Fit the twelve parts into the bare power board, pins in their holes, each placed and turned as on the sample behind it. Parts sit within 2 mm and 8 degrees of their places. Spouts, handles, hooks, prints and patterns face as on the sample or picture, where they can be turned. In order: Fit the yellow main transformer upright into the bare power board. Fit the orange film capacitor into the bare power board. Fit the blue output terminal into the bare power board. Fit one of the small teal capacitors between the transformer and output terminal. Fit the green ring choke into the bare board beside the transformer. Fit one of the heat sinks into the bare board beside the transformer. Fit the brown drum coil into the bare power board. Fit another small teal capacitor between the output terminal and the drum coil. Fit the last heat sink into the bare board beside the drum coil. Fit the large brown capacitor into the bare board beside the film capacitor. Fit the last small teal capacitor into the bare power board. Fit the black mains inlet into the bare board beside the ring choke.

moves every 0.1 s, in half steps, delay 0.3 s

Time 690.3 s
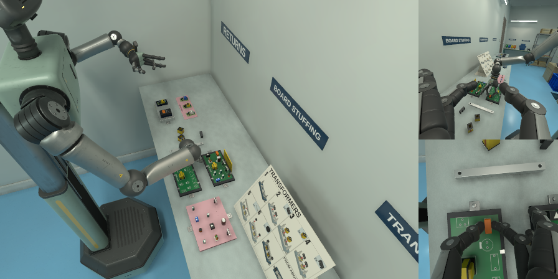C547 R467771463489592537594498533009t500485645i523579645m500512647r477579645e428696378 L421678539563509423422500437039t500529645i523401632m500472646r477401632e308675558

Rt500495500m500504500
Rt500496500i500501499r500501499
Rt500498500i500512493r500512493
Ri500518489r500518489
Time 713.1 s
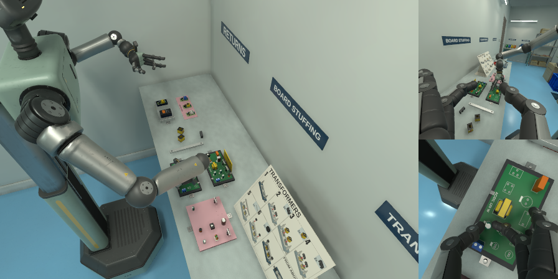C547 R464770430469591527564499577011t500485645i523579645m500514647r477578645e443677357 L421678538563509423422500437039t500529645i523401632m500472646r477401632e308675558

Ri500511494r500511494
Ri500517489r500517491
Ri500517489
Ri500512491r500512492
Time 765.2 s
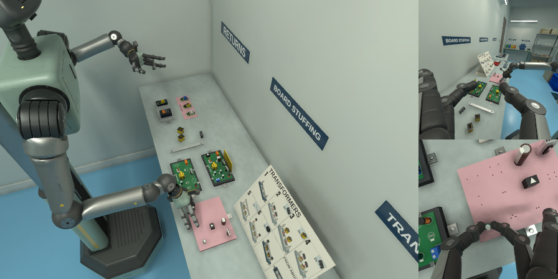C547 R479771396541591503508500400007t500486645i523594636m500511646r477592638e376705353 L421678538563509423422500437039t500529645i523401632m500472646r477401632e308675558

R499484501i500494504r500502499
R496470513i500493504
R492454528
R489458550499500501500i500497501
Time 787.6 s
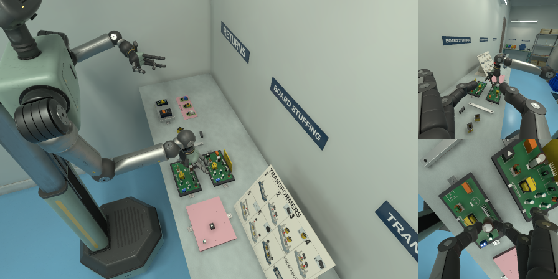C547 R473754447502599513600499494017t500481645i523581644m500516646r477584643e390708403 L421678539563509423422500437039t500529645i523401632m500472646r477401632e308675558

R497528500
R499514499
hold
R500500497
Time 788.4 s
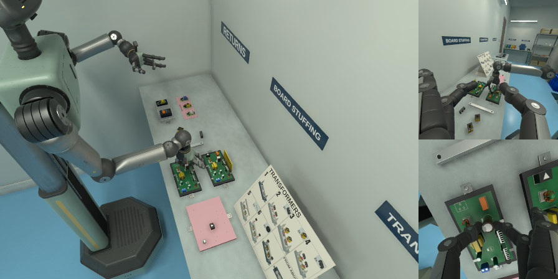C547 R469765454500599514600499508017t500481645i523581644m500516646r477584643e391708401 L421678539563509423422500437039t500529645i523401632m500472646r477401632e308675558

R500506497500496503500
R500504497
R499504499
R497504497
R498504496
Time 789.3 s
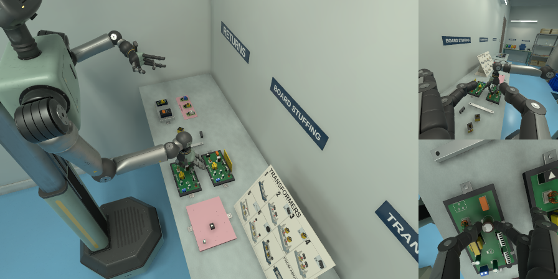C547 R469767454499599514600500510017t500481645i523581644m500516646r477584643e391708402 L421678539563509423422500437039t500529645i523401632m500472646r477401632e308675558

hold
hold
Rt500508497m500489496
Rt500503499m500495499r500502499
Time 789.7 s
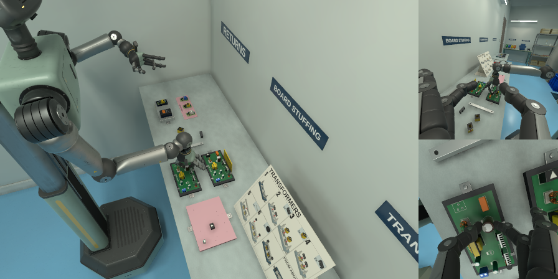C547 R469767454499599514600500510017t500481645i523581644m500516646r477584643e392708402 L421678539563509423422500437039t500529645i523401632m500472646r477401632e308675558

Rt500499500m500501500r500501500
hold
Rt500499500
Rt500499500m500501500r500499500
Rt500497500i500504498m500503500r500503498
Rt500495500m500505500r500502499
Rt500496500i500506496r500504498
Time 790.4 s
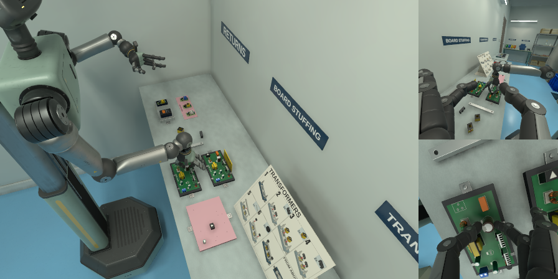C547 R469767454499599514600500510020t500480645i523581644m500518647r477585643e392708402 L421678539563509423422500437039t500529645i523401632m500472646r477401632e308675558

Rt500498500i500510494m500502500r500510493
Ri500511493r500508494
Ri500511492r500511491
Ri500507494
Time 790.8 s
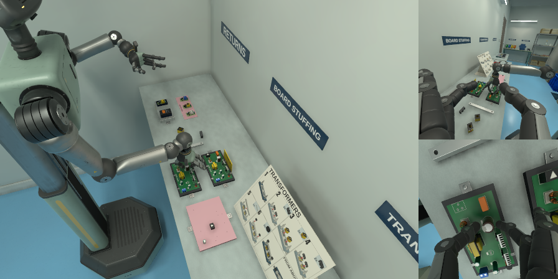C547 R469767454499599514600500510029t500476645i523588640m500522647r477590640e392708402 L421678539563509423422500437039t500529645i523401632m500472646r477401632e308675558

Rr500508493
Ri500504496
Rr500506495
R500492497r500506495
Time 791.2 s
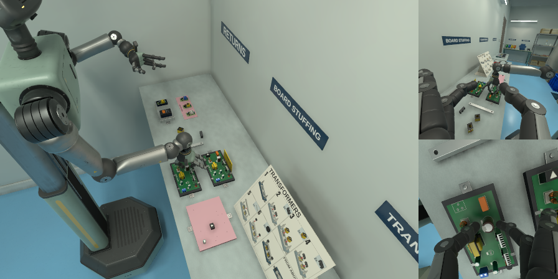C547 R469767454499599514600500510029t500476645i523596635m500522647r477596635e392708402 L421678539563509423422500437039t500529645i523401632m500472646r477401632e308675558

R498484496r500506494
R502464483500502500500r500503497
R508446463501506501500r500502498e487500505
R514446433503510500500r500504497e484502496
R517456409503514500500e486504492
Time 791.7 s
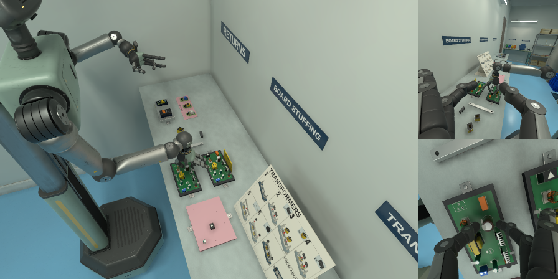C547 R469765454499599514600500510029t500476645i523595635m500522647r477601631e391708402 L421678539563509423422500437039t500529645i523401632m500472646r477401632e308675558

R524474390503518500500r500502498e491504489
R525490386504518501500e498502490
R525498386504518501500
R528498386504518498500
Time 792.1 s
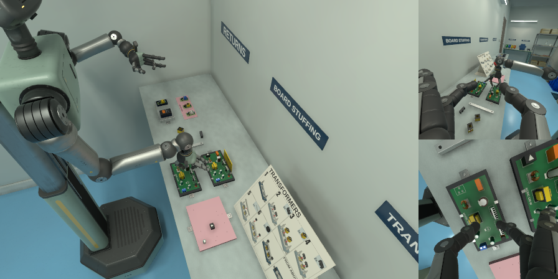C547 R472755441500599516600500503029t500476645i523595635m500522647r477602629e388709402 L421678539563509423422500437039t500529645i523401632m500472646r477401632e308675558

R525498389503516497500
R525498386501516499500
R525498386503518500500
R525500389504518498500
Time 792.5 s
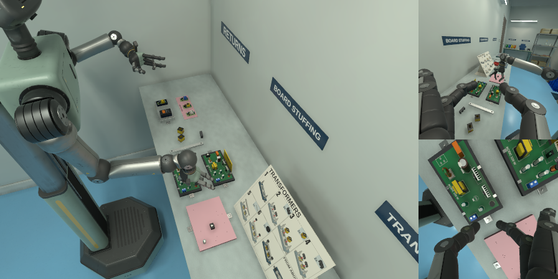C547 R479754414502598520599500487029t500476645i523595635m500522647r477603629e388709401 L421678539563509423422500437039t500529645i523401632m500472646r477401632e308675558

R527500385504518498500
R525502386504518498500
R525514389503518497500
R525528389503518497500
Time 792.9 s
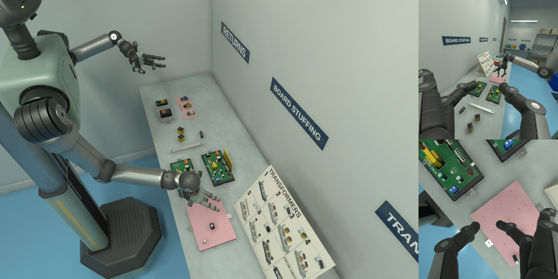C547 R485754390506597523597500474029t500476645i523595635m500522647r477603629e397708400 L421678539563509423422500437039t500529645i523401632m500472646r477401632e308675558

R522540402501514499500
R516546422501512499500
R509536450501508499500
R502520477
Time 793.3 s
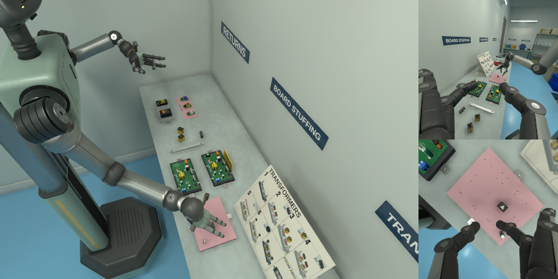C547 R491759366510596525592500462029t500476645i523595635m500522647r477603629e408706393 L421678539563509423422500437039t500529645i523401632m500472646r477401632e308675558

R498508493
hold
hold
hold
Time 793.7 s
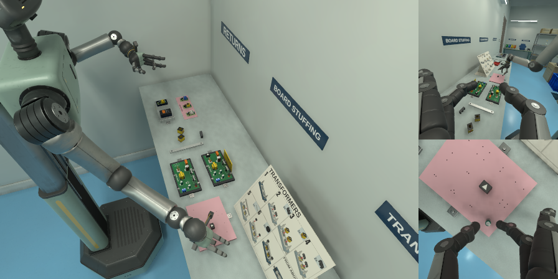C547 R494766357511596526591501458029t500476645i523595635m500522647r477603629e411705390 L421678538563509423422500437039t500529645i523401632m500472646r477401632e308675558

hold
hold
R497500500
hold
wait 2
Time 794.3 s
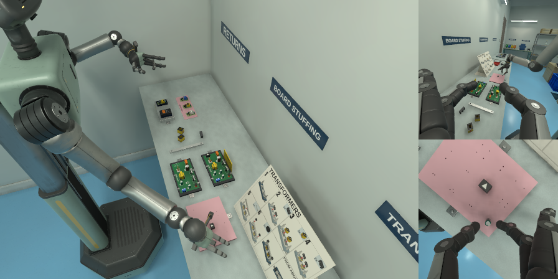C547 R494766357512596525591500458029t500476645i523595635m500522647r477603629e410705390 L421678538563509423422500437039t500529645i523401632m500472646r477401632e308675558

R500504500t500503500i500507494m500497500
R500508500t500503499m500496499r500499501
R500514500t500506498i500504496m500491497r500496503
R499518499t500503500i500504496m500498500r500499500
R499516499t500502500i500503497m500498500r500501500
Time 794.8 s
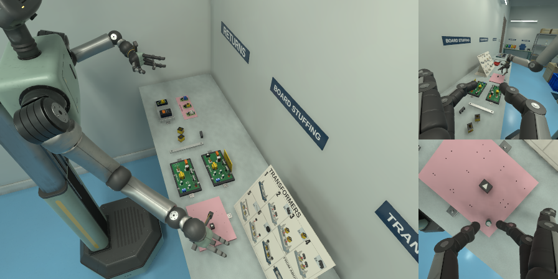C547 R494767357511596525591500458026t500477645i523597634m500521647r477603629e410705390 L421678538563509423422500437039t500529645i523401632m500472646r477401632e308675558

R499510499t500499501i500505496m500502502
R499504499t500500501m500501501
Ri500503497
Ri500503497
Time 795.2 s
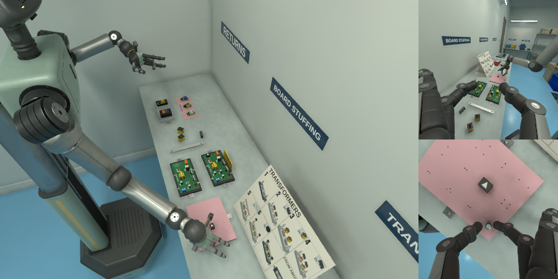C547 R494770358511596525591500458019t500480644i523598633m500517646r477602629e410705390 L421678538563509423422500437039t500529645i523401632m500472646r477401632e308675558

Ri500503497
Rt500503500i500503497m500498500
Rt500506500m500494500
Ri500503497
Rt500506500m500494500
Rt500506500m500494500
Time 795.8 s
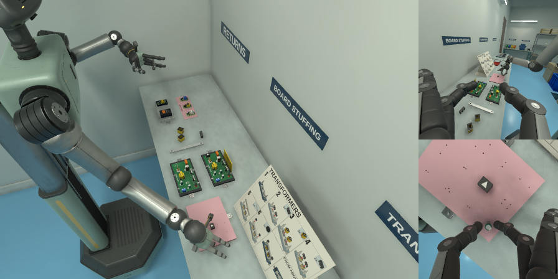C547 R494770358512596525591500458016t500482645i523599632m500516647r477602629e410705390 L421678538563509423422500437039t500529645i523401632m500472646r477401632e308675558

Rt500502499m500497499
Rt500504497i500502498m500492496r500498502
Rt500507496i500499501m500487493r500494505
Ri500495504m500488494r500494505
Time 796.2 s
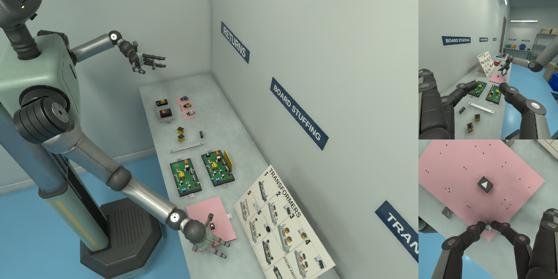C547 R494770358512596525591500458009t500486646i523599633m500512648r477602629e410705390 L421678538563509423422500437039t500529645i523401632m500472646r477401632e308675558

Rt500508497i500494504m500488495r500494505
Ri500494504r500494505
Rt500508497i500494504r500493505
Ri500493504r500493505
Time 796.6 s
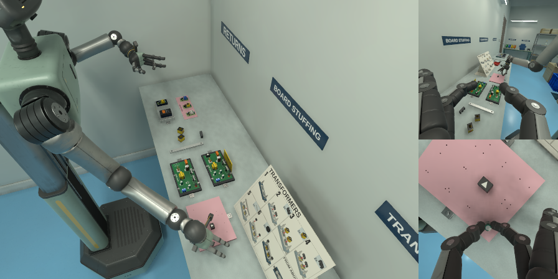C547 R494770358511596525591500458007t500486645i523595635m500511646r477597634e410705390 L421678538563509423422500437039t500529645i523401632m500472646r477401632e308675558

R499498499t500509497i500493504m500487495r500493504
R499490499i500494503r500494504
R497480500500502500500i500494503r500495503
R495460511500508500500t500508497i500495503r500495502
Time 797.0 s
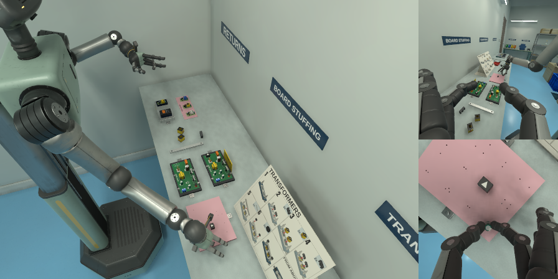C547 R494770358512596525591500458007t500486645i523587641m500511646r477590639e410705390 L421678538563509423422500437039t500529645i523401632m500472646r477401632e308675558

R491444527500518500500i500495502r500498501
R482440551500530500500m500486494r500497501
R475446573500542500500r500496502
R472466584499550499500
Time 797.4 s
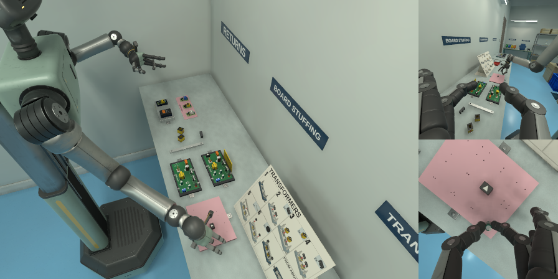C547 R493764359513596525589500454007t500487645i523581644m500511647r477583643e409705391 L421678538563509423422500437039t500529645i523401632m500472646r477401632e308675558

R474486586499550499500
R474498586500552500500
R475500584501552499500
R477500585501552499500
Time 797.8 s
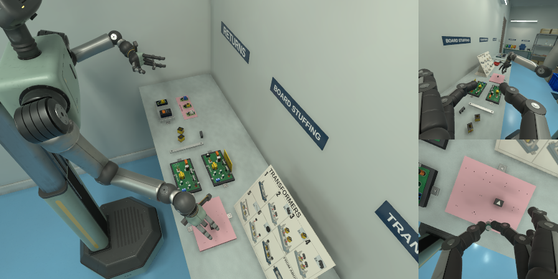C547 R488755375520596518569499428007t500487645i523578645m500511647r477579645e396708398 L421678539563509423422500437039t500529645i523401632m500472646r477401632e308675558

R475500590501552499500
R474498591501552499500
R476498593501552499500
R476500593501550499500
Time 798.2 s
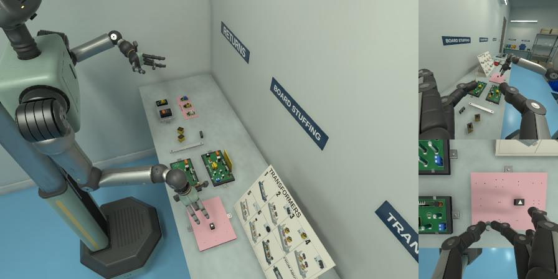C547 R483755394526596509536499407007t500487645i523578645m500511647r477579645e381710393 L421678539563509423422500437039t500529645i523401632m500472646r477401632e308675558

R474504591501550501500
R475518590501552501500
R477530585501550501500
R478540576501542501500
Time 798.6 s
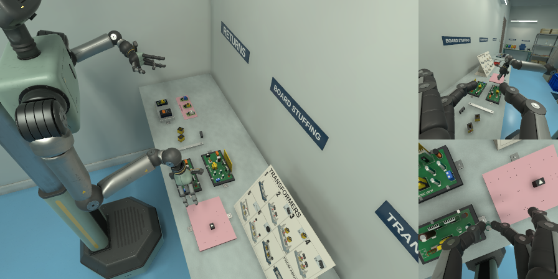C547 R476755417528596496493498400007t500487645i523578645m500511647r477579645e393709368 L421678538563509423422500437039t500529645i523401632m500472646r477401632e308675558

R483542558501532499500
R488532533501520499500
R493516510501508501500
R497508500
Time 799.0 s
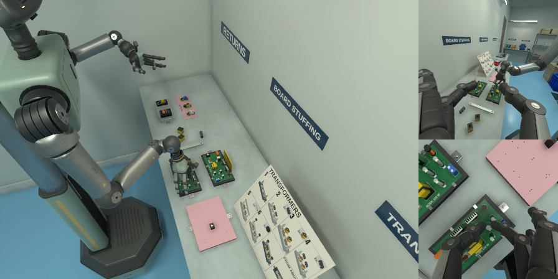C547 R472763431525596488464498407007t500487645i523578645m500511647r477579645e405706372 L421678539563509423422500437039t500529645i523401632m500472646r477401632e308675558

hold
hold
hold
hold
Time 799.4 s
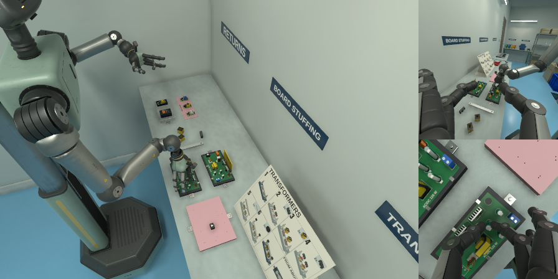C547 R471766434524596487458498409007t500487645i523578645m500511647r477579645e404707379 L421678538563509423422500437039t500529645i523401632m500472646r477401632e308675558

R498502496501502499500e493502499
R497508494503504500500e487504502
R496508496e486504506
R499506499501502501500
R500504497
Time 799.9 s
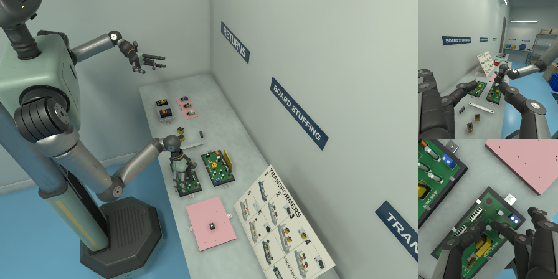C547 R471767434524596487457499410007t500487645i523578645m500511647r477579645e402708379 L421678539563509423422500437039t500529645i523401632m500472646r477401632e308675558

R499504499
R499504499
R497504497
R498504496
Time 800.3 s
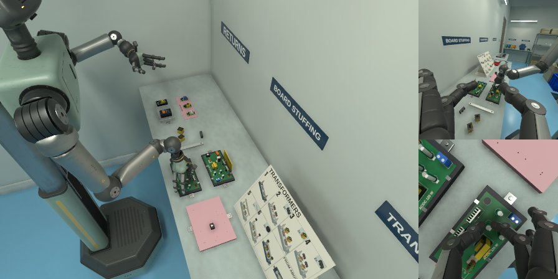C547 R471768434523597488456499410007t500487645i523578645m500511647r477579645e401708380 L421678539563509423422500437039t500529645i523401632m500472646r477401632e308675558

R500504497
hold
hold
Rt500506498m500490496r500499500
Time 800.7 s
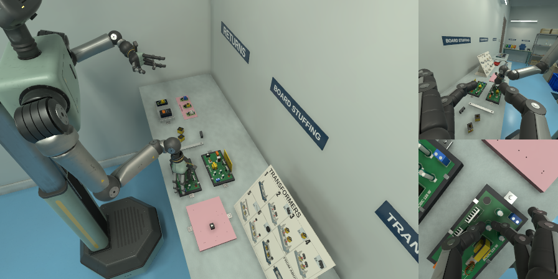C547 R471770434523597488456499410007t500487645i523578645m500511647r477579645e400708381 L421678539563509423422500437039t500529645i523401632m500472646r477401632e308675558

Rt500502499m500496499
Rt500499500m500501500r500501500
Rr500501500
Rt500499500m500501500
Rt500499500
Rt500497500m500503500
Rt500495500m500504500
Rt500497500i500503499r500503498
Rt500498500i500512493r500512493
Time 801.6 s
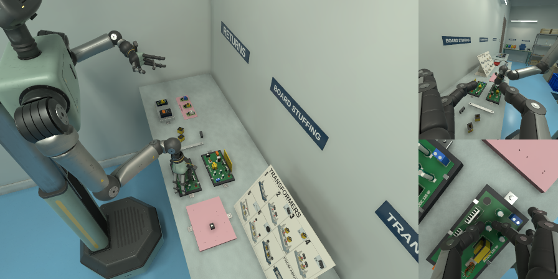C547 R471770434523596488456499410012t500485645i523578645m500514647r477579645e400709381 L421678539563509423422500437039t500529645i523401632m500472646r477401632e308675558

Ri500514492r500517490
Ri500514492r500515490
Ri500511493r500511492
Ri500509493
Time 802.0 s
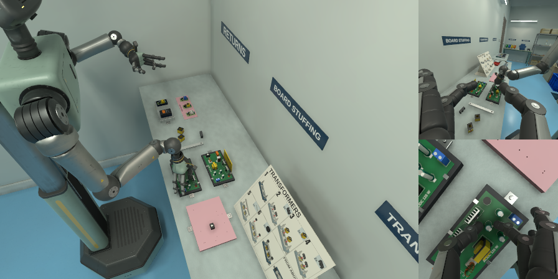C547 R471770434523596488456499410018t500482645i523587640m500517647r477589639e400709381 L421678539563509423422500437039t500529645i523401632m500472646r477401632e308675558

Ri500507494
Ri500505496r500504496
R499490499i500503497r500503497
R499482499r500503497
